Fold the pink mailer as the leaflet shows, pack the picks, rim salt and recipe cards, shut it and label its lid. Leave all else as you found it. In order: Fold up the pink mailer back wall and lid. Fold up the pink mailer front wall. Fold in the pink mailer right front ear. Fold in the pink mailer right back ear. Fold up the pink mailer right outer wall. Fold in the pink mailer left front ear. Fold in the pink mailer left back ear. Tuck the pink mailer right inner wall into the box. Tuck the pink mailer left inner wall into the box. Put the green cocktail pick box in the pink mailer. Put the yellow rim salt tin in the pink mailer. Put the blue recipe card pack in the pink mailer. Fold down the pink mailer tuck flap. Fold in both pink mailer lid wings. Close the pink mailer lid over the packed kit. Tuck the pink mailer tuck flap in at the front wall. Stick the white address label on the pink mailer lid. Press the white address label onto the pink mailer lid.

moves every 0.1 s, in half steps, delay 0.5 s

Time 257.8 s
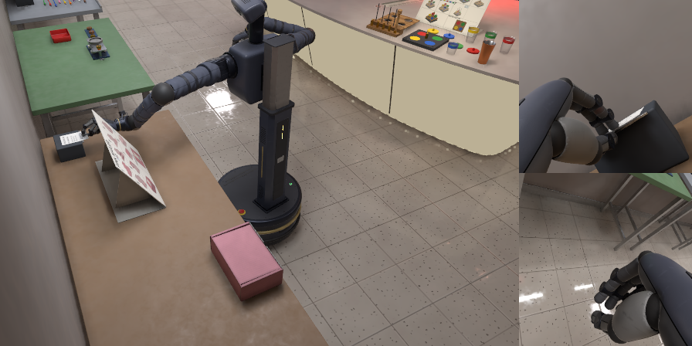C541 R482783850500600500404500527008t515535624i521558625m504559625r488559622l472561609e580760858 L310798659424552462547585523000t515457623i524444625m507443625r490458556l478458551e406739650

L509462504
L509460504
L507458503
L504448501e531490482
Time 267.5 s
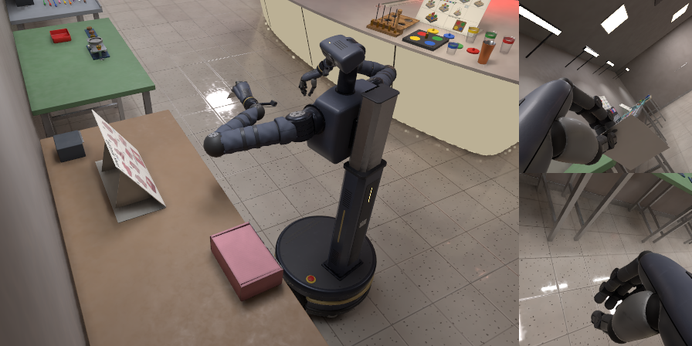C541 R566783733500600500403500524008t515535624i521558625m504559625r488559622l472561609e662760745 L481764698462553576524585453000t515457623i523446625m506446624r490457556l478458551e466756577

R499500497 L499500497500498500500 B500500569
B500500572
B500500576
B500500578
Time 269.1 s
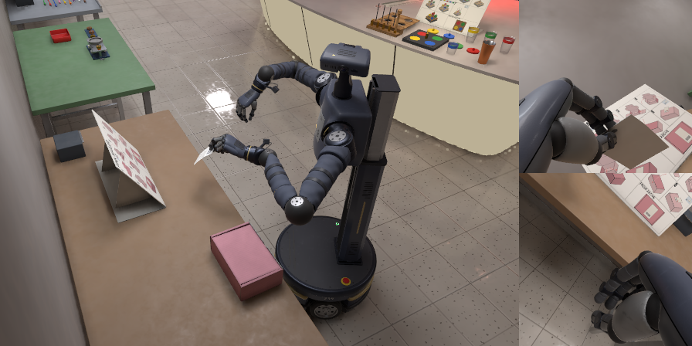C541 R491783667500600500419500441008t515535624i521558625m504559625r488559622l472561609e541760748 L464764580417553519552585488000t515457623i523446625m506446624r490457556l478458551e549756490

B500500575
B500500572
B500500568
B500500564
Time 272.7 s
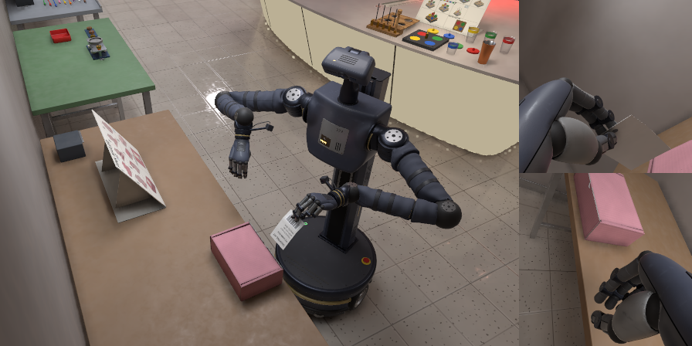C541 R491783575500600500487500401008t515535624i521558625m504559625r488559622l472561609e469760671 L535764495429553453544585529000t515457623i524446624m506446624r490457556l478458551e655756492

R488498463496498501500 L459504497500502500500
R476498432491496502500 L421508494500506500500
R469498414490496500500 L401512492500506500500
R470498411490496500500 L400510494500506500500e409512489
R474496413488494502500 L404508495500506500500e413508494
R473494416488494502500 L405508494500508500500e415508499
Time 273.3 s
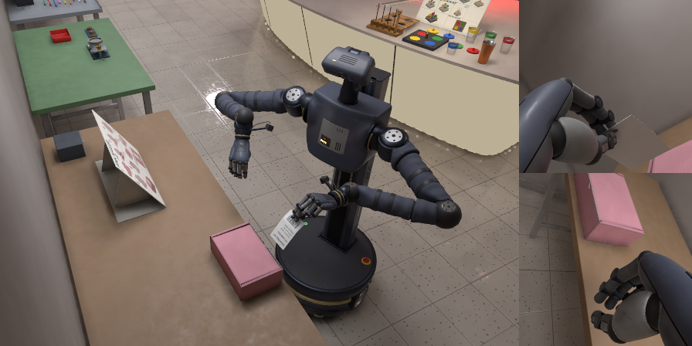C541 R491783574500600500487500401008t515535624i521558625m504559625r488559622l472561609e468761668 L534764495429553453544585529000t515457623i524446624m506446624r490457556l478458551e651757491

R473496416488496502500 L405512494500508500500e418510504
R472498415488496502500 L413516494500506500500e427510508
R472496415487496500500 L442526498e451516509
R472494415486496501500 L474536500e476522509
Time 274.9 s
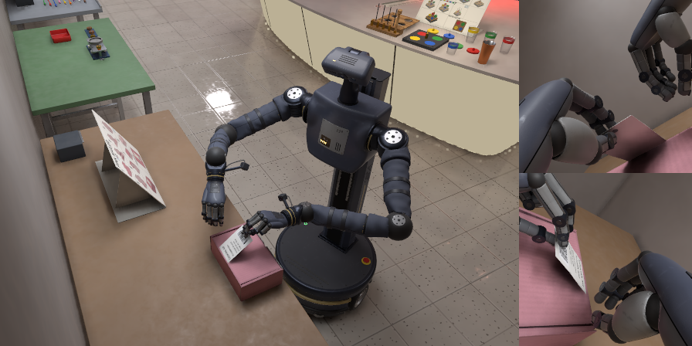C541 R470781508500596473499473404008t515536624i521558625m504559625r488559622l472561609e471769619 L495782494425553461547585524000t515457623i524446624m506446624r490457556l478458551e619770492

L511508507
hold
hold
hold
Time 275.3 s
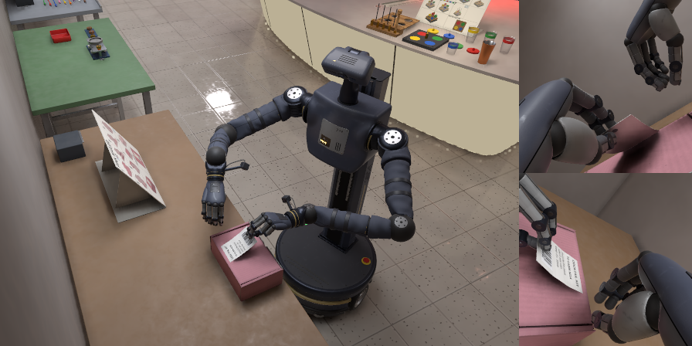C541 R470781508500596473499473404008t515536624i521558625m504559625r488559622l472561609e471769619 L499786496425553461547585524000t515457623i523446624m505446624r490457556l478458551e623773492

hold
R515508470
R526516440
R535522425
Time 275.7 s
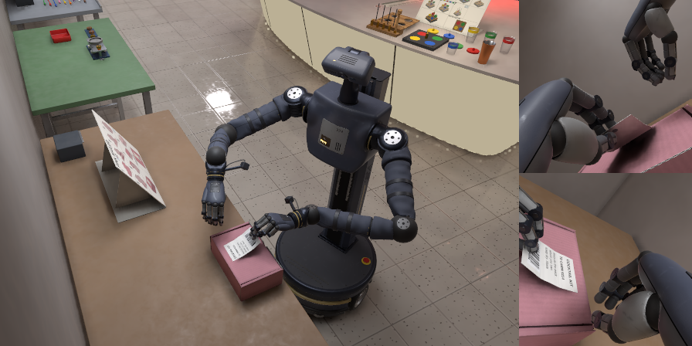C541 R470781509500596473499473404008t515536624i521558625m504559625r488559622l472561609e471769619 L501787497425553461547585524000t515457623i523446624m505446624r490457556l478458551e624773493

R535522428
R534520431
R531522436
R520526455
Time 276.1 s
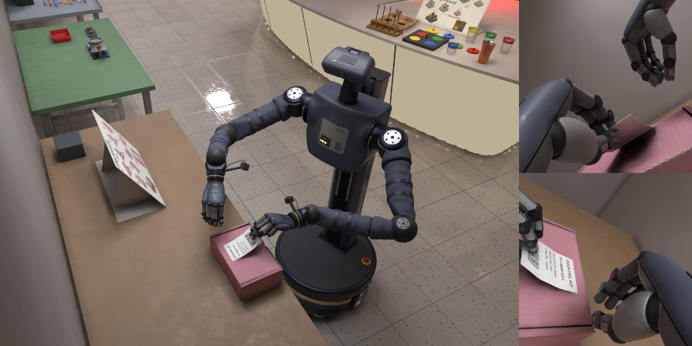C541 R472782505500596473499473404008t515536624i521558625m504559625r488559622l472561609e474769614 L500787497425553461547585524000t515457623i523446624m505446624r490457556l478458551e624773493

R511530478
R503530495
R500524500
R500520500
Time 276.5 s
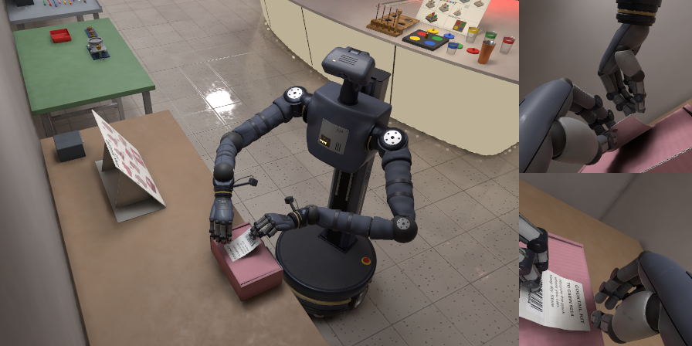C541 R479787489500596473499473404008t515536624i521558625m504559625r488559622l472561609e481769600 L501787497425553461547585524000t515457623i523446624m505446624r490457556l478458551e624773492

R500520500
R500520500500500500500t499498501
hold
Rt499496501
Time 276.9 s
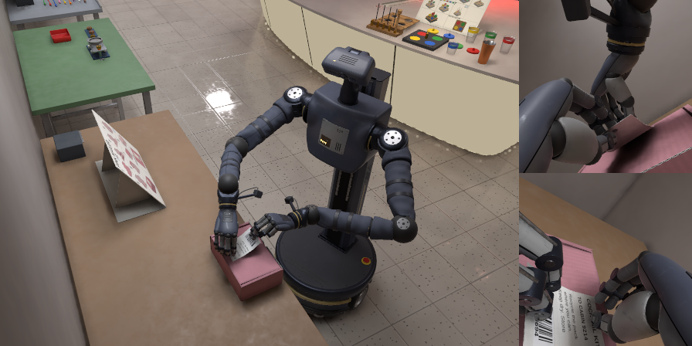C541 R481793485500596473499473404008t515536624i521558625m504559625r488559622l472561609e483771598 L500787497425553461547585524000t514457623i523446624m505446624r490457556l478458551e624773492

Rt499495501
Rt499494501
Rt499494502
Rt499493502 Lt501493498i499503499m500503499
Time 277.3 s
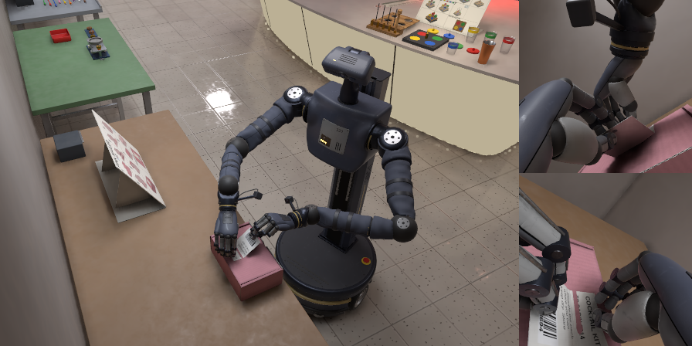C541 R481794485500596472499472404006t515538624i521558625m504559625r488559622l472561609e483772599 L501788497425553461547585524000t514457623i523446624m505446624r490457556l478458551e624773493

Lt500498500i500501500m500501500
Rt499493502 Lt500501500i500499500m500499500
Rt499492502 Lt500502500i500498500m500498500
Lt500503500i500496500m500496500
Rt499491502 Lt500504500i500495500m500495500
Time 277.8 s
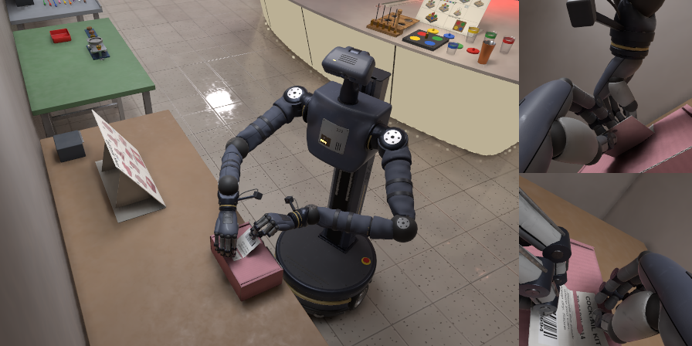C541 R482794485500596472499472404006t515538624i521558625m504559625r488559622l472561609e483772599 L501788497425553461547585524000t514457623i523446624m505446624r490457556l478458551e624773493

Lt501513500i500490501m500490501r500502503l500502504
Rt500491503 Lt501515500r500503504l500501503
Rt500490503 Lt501515499m501494501r500502507l501502506
Lt501510499i500497500m501497500l500501503
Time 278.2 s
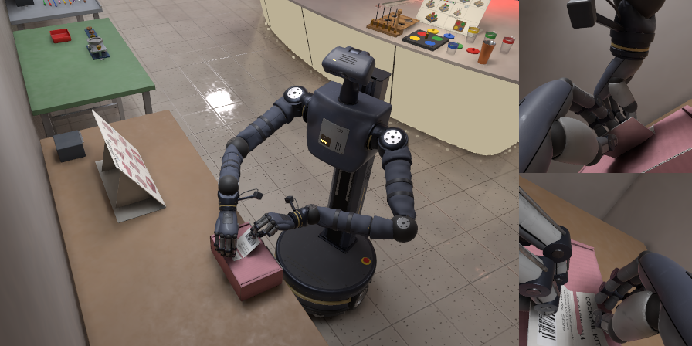C541 R482794485500596472499472404006t515537624i521558625m504559625r488559622l472561609e483772599 L501787497425553461547585524002t514460624i523444624m505444624r490457556l478458551e624773493

Lr500500504l500500503
Lt501501500r500500502l500500502
Rt499489502 Lt500499500r500500502
Lt500497500r500500502
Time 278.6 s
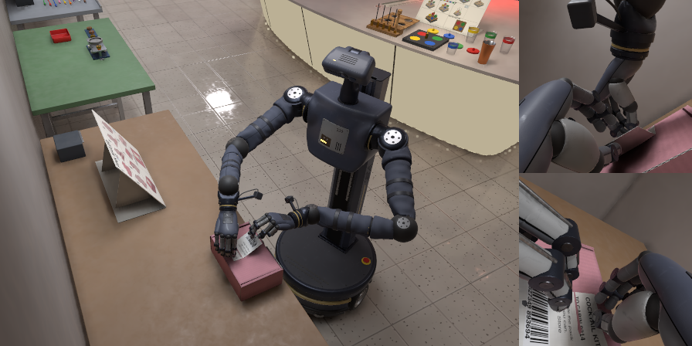C541 R482793485500596472499472404007t515537624i521558625m504559625r488559622l472561609e483772599 L501787497425553461547585524027t515476624i523434625m506434625r490460560l478460554e624773493

Lt500496500l501500501
Rt500488502 Lt500496500
Lt501496500
Lt501496501l500501501
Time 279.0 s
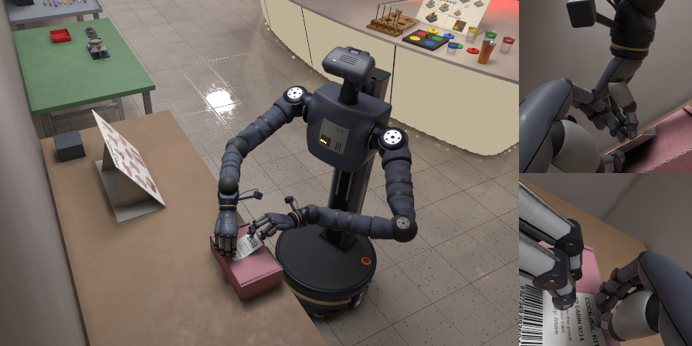C541 R482793484500596472499472404007t515537624i521558625m504559625r488559622l472561609e483771599 L501787497425553461547585524033t515480624i523433625m506433625r490460565l478460558e624773493

hold
Rt500488502
hold
Rt500487502 Lt500499500
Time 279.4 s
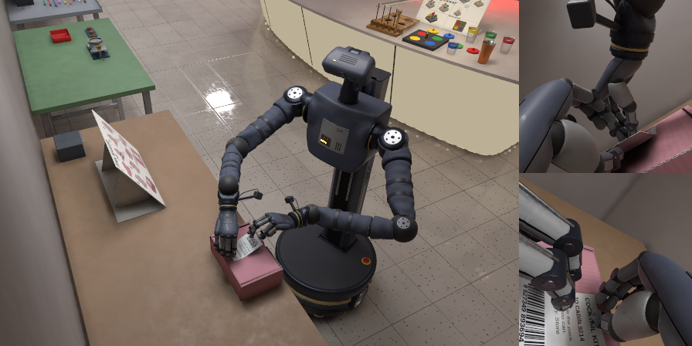C541 R482793484500596472499472404007t515536624i521558625m504559625r488559622l472561609e484772599 L501787497425553461547585524028t515476624i523433625m506433625r490460566l479460559e624773493

hold
hold
hold
hold
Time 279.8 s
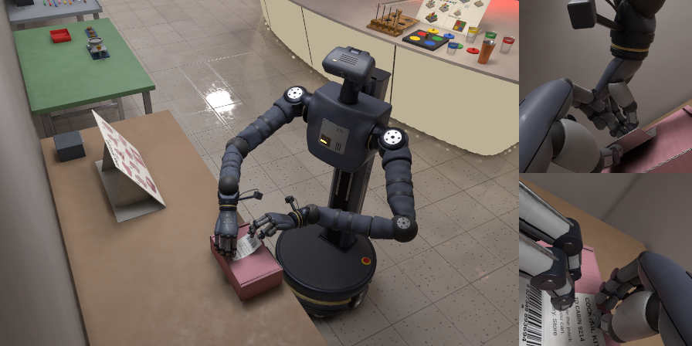C541 R482793484500596472499472404008t515536624i521558625m504559625r488559622l472561609e484772599 L501787497425553461547585524026t515473625i523433625m506433625r490460566l479461560e624773493

Rt500487503 L499502498t500501500
L508502504e506494498
L519502508e513494497
Rt500486503 L523500510e517498499
L523504510e518502501
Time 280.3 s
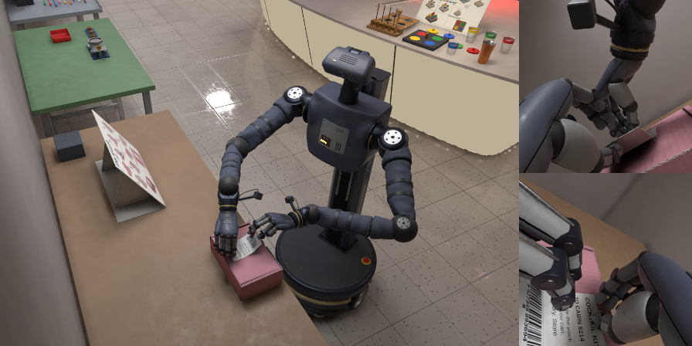C541 R482793484500596472499472404008t515536624i521558625m504559625r488559622l472561609e484772599 L501787497425553461547585524025t515473625i523433625m506433625r490460566l479461560e624773492

L522502511e518502501
L523502512500500500500e518500501
L523502510
L523502507t500504500i500496500m500496500
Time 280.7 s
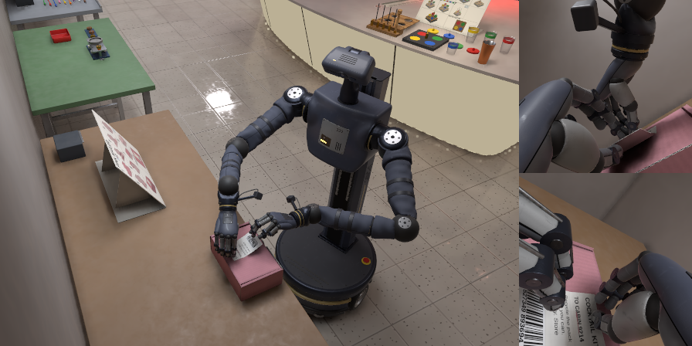C541 R482793484500596471499471404008t515536624i521558625m504559625r488559622l472561609e484772599 L504787498425553461547585524026t515474625i523433625m506433625r490460566l479461560e626773492

L526496487t500512500i500488500m500488500
R500520503 L526488466t500518500i500483500m500482500
R503506503 L528484452m500486500
R507494505 L527482447e545470495
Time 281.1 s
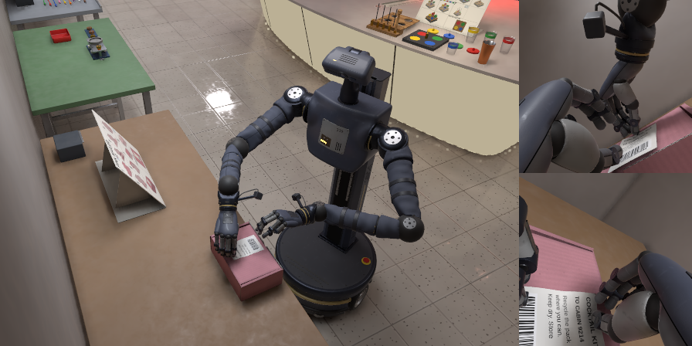C541 R482793484500596471499471404008t515536624i521558625m504559625r488559622l472561609e484771598 L509787501425553461547585524026t515474625i523433625m506433625r490460566l479461560e630773492

R516494510e490496510 L526476440e543466496
R524502514t500494501 L524470437e540468499
R520514512t501499500 L524468434e538468500
R511524507t501502499 L523470433
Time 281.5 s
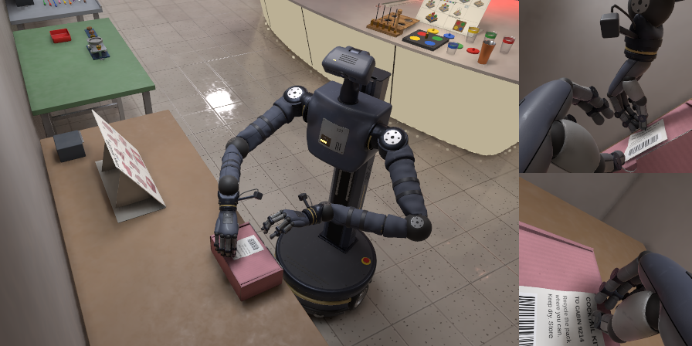C541 R482793484500596472499472404008t515536624i521558625m504559625r488559622l472561609e483771599 L515785497425553461547585524053t515487625i523419625m506419625r490460566l479461560e639770492

R504526502t502502499 L522472431
R502522499t504502500 L521476434
R503510497t505502500 L513486456
R509498498t505502500
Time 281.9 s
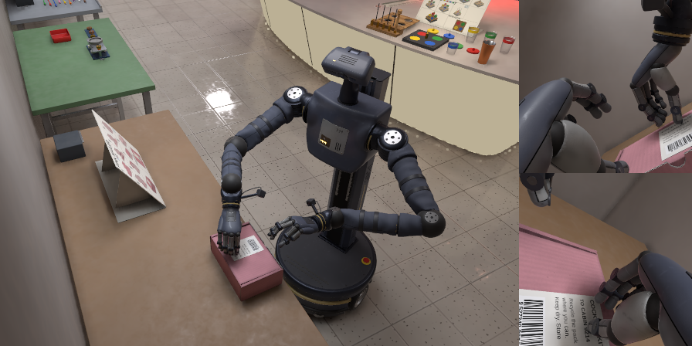C541 R485792486500596472499472404018t514526626i521558625m504559625r488559622l472561609e482772601 L521780484425553461547585524063t515492625i523415625m506415625r490460566l479461560e647763491

R519496505t505502500
R528498513t502502500
R521510514t499503500
R509522508t498502500
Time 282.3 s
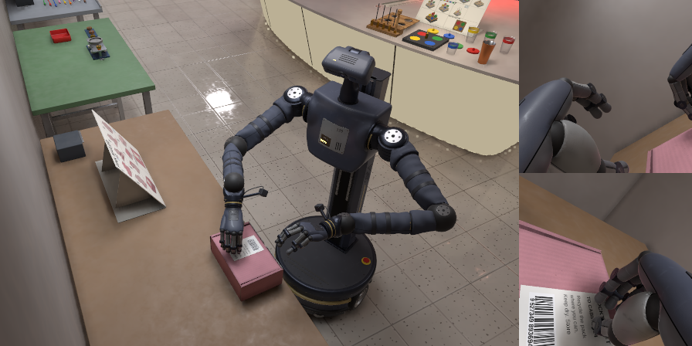C541 R486793488499596472499472404014t512530625i521558625m504559625r488559622l472561609e482772601 L525774472425553461547585524063t515492625i523415625m506414625r490460566l479461560e652759492

R500518503 L497502500
Rt498500500
R502502499t498498500
R507492499 L500502497
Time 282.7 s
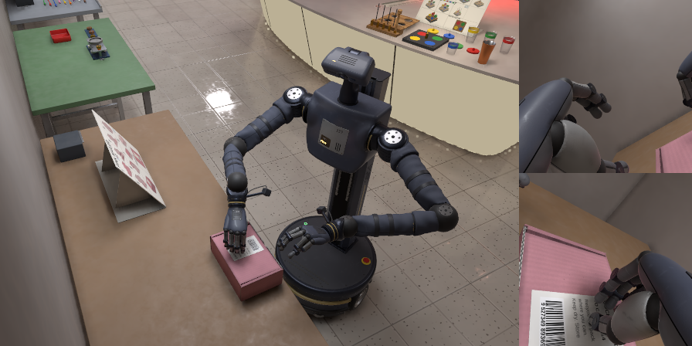C541 R491793489500596472499472404011t517533625i521558625m504559625r488559622l472561609e482774602 L526774470425553461547585524063t515492625i523415625m506414625r490460566l479461560e653759492

R519490505t498497501
R530494515t500499500 L501498502
R521512514
R509524505
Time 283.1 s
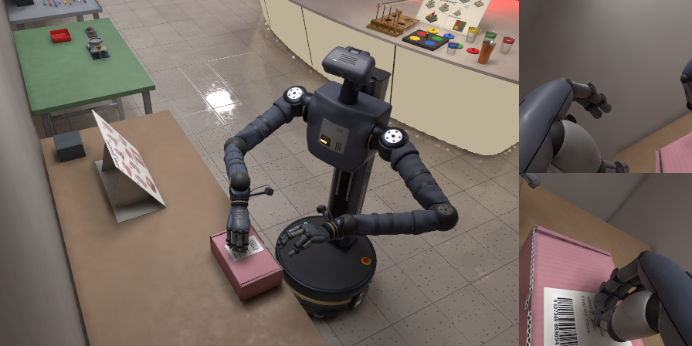C541 R491794490500596472499472404006t516537624i521558625m504559625r488559622l472561609e482774603 L525774471425553461547585524063t515492625i523415625m506414625r490460566l479461560e653759492

R501518502
R500514500
R502500499t501497502
R508490501t501496502
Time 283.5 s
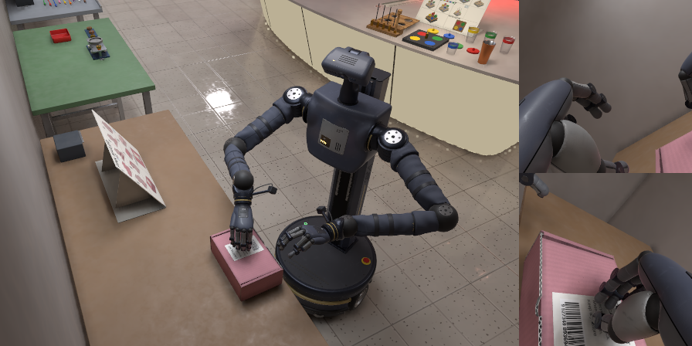C541 R496793492500596472499472404009t514535624i521558625m504559625r488559622l472561609e482776604 L526774470425553461547585524063t515492625i523415625m506414625r490460566l479461560e653759492

R521488506t501495502
R527496514
R520512512t500500499
R509522505t500501499
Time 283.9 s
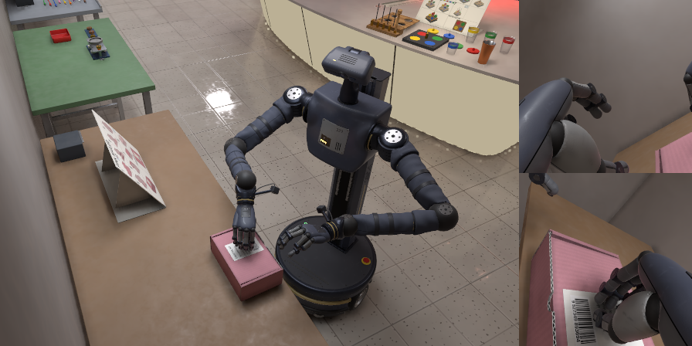C541 R496794493500596472499472404006t514538623i521558625m504559625r488559622l472561609e482776605 L526774471425553461547585524063t515492625i523415625m506414625r490460566l479461560e653759492

R501518502
R500514500t501494501i500504500m500504500r500504500l500504500
R499494498t501483501i500513500m500512500r500509499l499512500
R497474500t501476501i500515500m500514500r500515500l500512500
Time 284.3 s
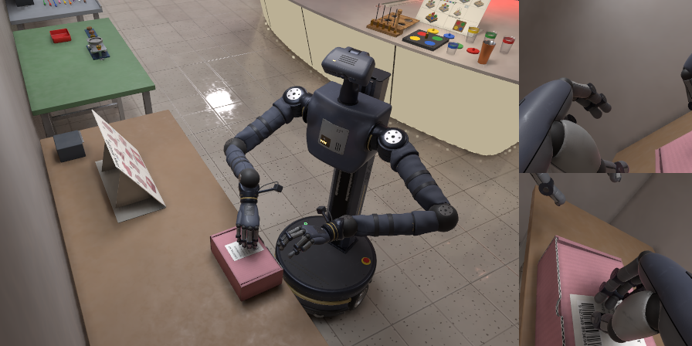C541 R500793494500596472499472404010t515534625i521558625m504559625r488559622l472561609e482777605 L526774470425553461547585524063t515492625i523415625m506414625r490460566l479461560e653759492

R493454513t501476500m500511500r500510500l501510500
R486446534t500493500r500507500l501506500e475472520
R475454559t500502500
R466468579t500506500
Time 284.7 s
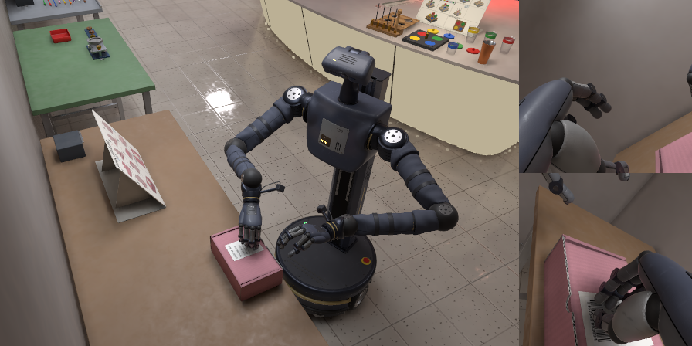C541 R501794495500596472499472404009t514537623i521560625m504561625r488561622l472563609e482778606 L526774470425553461547585524063t515492625i523415625m506414625r490460566l479461560e653759492

R462474587
R462474587
R462476587
R466478582
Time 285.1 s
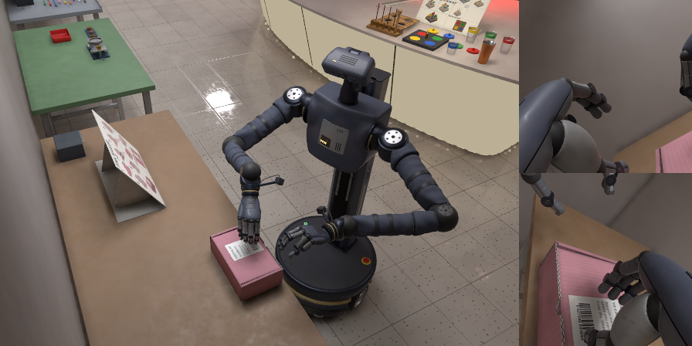C541 R499785500500596472499472404045t515514624i521574625m504574625r488574622l473576610e477773610 L526774470425553461547585524063t515492625i523415625m506414625r490460566l479461560e653759492

R480486552
hold
hold
hold
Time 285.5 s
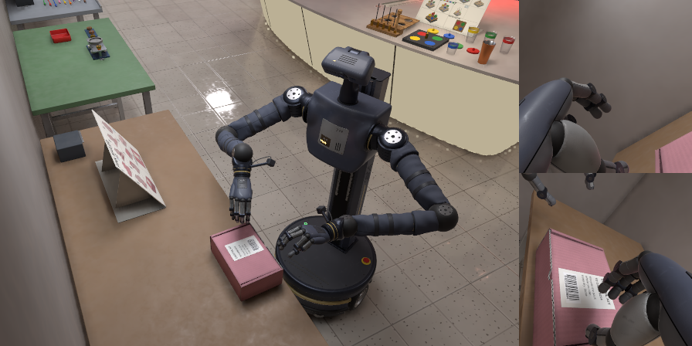C541 R491779518500596472499472404040t516519624i521574625m504574625r488575621l473577610e470772627 L525774470425553461547585524063t515492625i523415625m506414625r490460566l479461560e653759492

hold
R498498501
R498498501
R498498501
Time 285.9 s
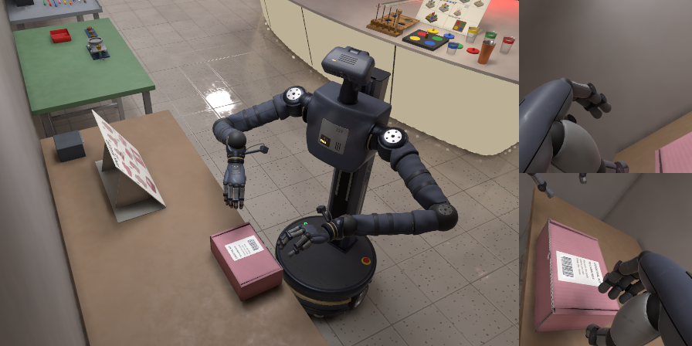C541 R487777527500596472499472404040t516519624i521574625m504574625r488575621l473577610e469771634 L525774470425553461547585524063t515492625i523415625m506414625r490460566l479461560e653759492

R498500501
hold
hold
hold
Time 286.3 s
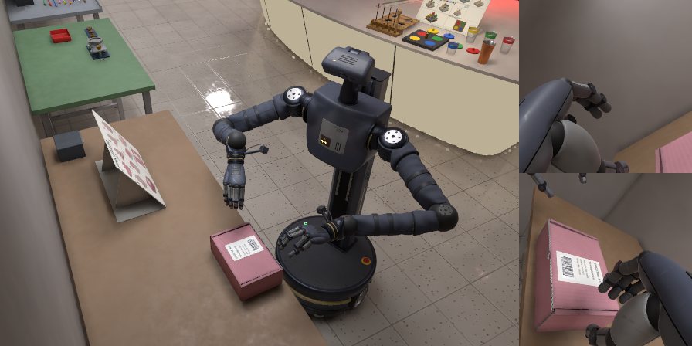C541 R487777527500596472499472404040t516519624i521574625m504574625r488575621l473577610e469771633 L525774470425553461547585524063t515492625i523415625m506414625r490460566l479461560e653759492

hold
hold
hold
hold
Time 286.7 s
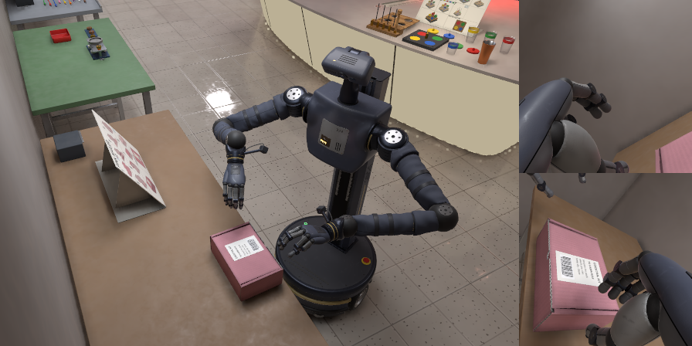C541 R487777527500596472499472404040t516519624i521574625m504574625r488575621l473577610e468771634 L525774470425553461547585524063t515492625i523415625m506414625r490460566l479461560e653759492

hold
hold
hold
hold
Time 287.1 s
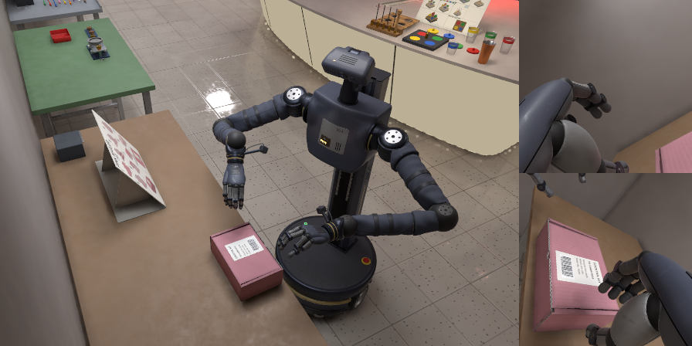C541 R487777527500596472499472404040t516519624i521574625m504574625r488575621l473577610e468771634 L525774470425553461547585524063t515492625i523415625m506414625r490460566l479461560e653759492

done
